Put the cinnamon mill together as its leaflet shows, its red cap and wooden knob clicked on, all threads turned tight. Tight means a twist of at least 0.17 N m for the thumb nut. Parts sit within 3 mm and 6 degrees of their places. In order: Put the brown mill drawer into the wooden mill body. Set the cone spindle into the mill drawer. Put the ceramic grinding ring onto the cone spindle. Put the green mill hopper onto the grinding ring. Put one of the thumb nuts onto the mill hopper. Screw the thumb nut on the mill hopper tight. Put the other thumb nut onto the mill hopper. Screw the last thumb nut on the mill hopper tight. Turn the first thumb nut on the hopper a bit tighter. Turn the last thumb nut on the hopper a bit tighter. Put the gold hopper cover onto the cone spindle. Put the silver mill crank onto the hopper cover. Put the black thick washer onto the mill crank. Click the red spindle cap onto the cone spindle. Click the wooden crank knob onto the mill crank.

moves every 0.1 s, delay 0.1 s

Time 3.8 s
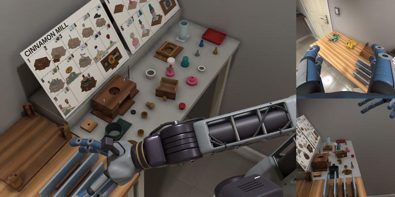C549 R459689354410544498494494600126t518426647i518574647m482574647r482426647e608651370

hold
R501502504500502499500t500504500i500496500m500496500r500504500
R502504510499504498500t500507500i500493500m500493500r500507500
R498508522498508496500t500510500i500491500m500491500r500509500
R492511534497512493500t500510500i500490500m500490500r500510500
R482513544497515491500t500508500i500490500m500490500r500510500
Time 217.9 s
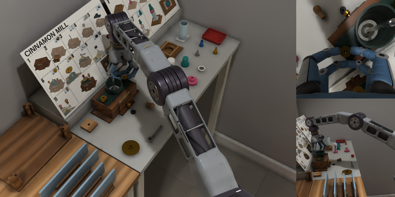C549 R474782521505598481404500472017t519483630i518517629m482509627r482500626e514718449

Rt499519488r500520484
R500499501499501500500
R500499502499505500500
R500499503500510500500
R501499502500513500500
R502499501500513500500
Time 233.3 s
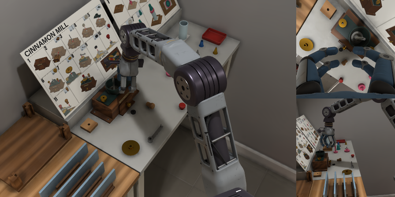C549 R477764492483598502490496599032t519476630i518524631m482523630r482476631e532676414

R502507471500529504500
R502508469500529505500
R501510466499529505500
R502512459499527506500
R502517453499523505500
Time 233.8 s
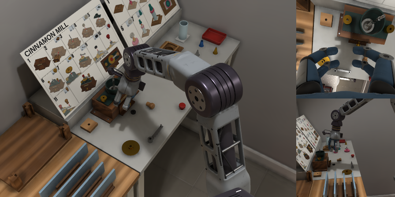C549 R477768476478597512541498591032t519476630i518524631m482523630r482476631e537668399

R503521448500514503500
R503525448
R503525455
R502524465
R501521478
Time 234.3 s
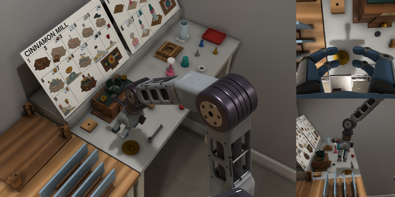C549 R478780452477596516556499583032t519476630i518524631m482523630r482476631e543664385

R500517490
R500510497
R500504499
hold
R500500501
R500501501t500501500i500498500m500499500r500502500
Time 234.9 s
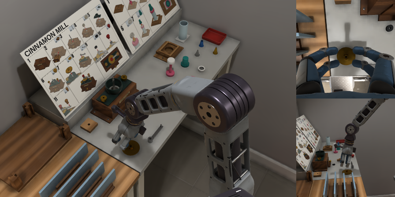C549 R479786447477596516556500583032t519476630i518524631m482523630r482476631e541664385

R500508501i500498499r500502499
R500516500t500503499i500495498m500495498r500506498
R501521500t500499500i500500501m500500501r500501500
R500520500t500502499i500497499m500497499r500504499
R500518500t500501501i500501501m500501501r500498501
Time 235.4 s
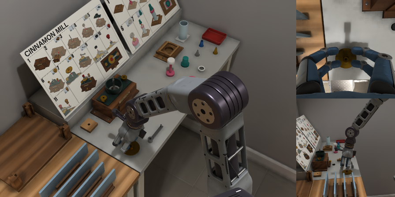C549 R479792448477596516556500583028t519477630i518521630m482521630r482480630e538665388

R500515500
R501509500
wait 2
Rm500501501r500499501
Rt500502500i500498500m500499501r500501501
Rt500506500i500495500m500496501r500504501
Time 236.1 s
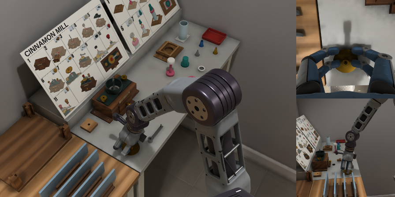C549 R479797448477596516556500583027t519479631i518521630m482521630r482479630e535666391

Rt500509499i500492500m500492500r500508500
Rt500504499i500495500m500495500r500505500
Rt500502500i500495500m500495500r500505500
Rt500501500i500495500m500501500r500505500
Rt500502500i500496500r500500501
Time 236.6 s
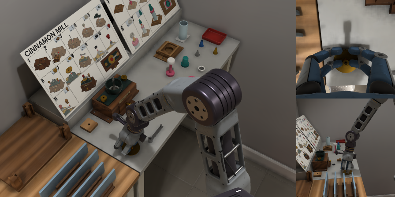C549 R479797448477596516556500583012t519486630i518514631m482516630r482484630e535666391

Rt500503500r500499500
Rt500500499i500498499m500496499r500502499
Rt500501498i500495497m500492497r500506497
Rt500503497i500492495m500489495r500510495
Rm500489495r500510495
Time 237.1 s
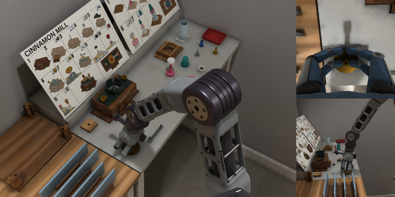C549 R479797448477596516556500583005t519488629i518509629m482516630r482485630e535666391

hold
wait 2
Rt500497502i500504503m500496499r500504499
Rt500496502i500506503m500498500r500503500
Rt500498501i500503502m500496499r500504499
Rt500502499i500497498m500492496r500508496
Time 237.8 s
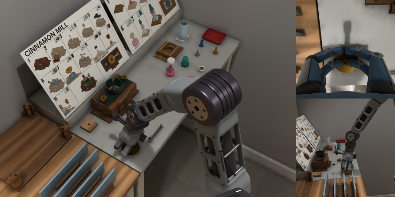C549 R479797448477596516556500583004t519487629i518508629m482515630r482485630e535666391

Rt500504498i500494497m500490495r500510495
Ri500495497
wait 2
Rt500497501i500504502m500496498r500504498
Rt500496502i500506503m500498499r500502499
Rt500498502i500504502m500496499r500504499
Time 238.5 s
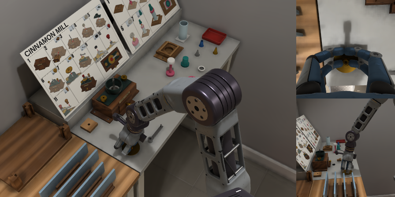C549 R479797448477596516556500583000t519490628i518504627m482515630r482486630e535666391

Rt500502499i500498498m500492496r500508496
Rt500504497i500494496m500490495r500510495
Rt500504498
Rt500502499i500497499
Rt500501500
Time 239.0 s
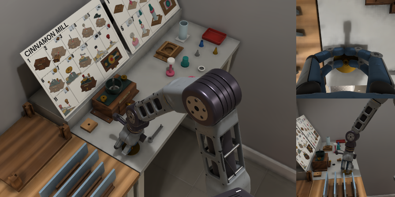C549 R479797448477596516556500583000t519491628i518504626m482515630r482486630e535666391

Rt500497502i500504503m500496499r500504499
Rt500496502i500505503m500498499r500502499
Rt500498501i500503502m500496499r500504499
Rt500502498i500498498m500492496r500508496
Rt500504497i500494496m500490495r500510495
Rt500503498i500495497
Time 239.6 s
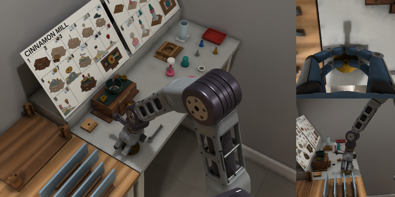C549 R479797448477596516556500583001t519489628i518506627m482515630r482486630e535666391

hold
Rt500499501i500501501m500493497r500507497
Rt500496502i500506503m500498499r500502499
hold
Rt500500501i500501501m500494498r500506498
Rt500504498i500494497m500490495r500510495
hold
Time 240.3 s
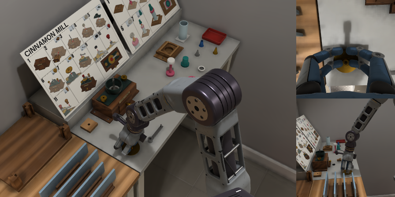C549 R479797448477596516556500583005t519487629i518509629m482515630r482485630e535666391

hold
Rt500501500i500498499
Rt500497502i500504502m500496499r500504499
Rt500496502i500506503m500498499r500502499
Rt500498501i500504502m500496499r500504499
Rt500502499i500498499m500492497r500508497
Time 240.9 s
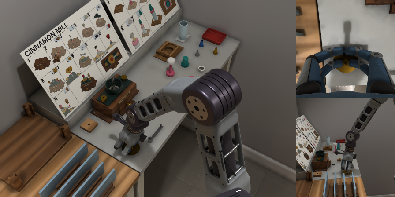C549 R479797448477596516556500583002t519488629i518507628m482515630r482486630e535666391

Rt500504498i500494497m500490495r500510495
hold
hold
R499496500
R499490501t500497502i500504502m500496499r500504499
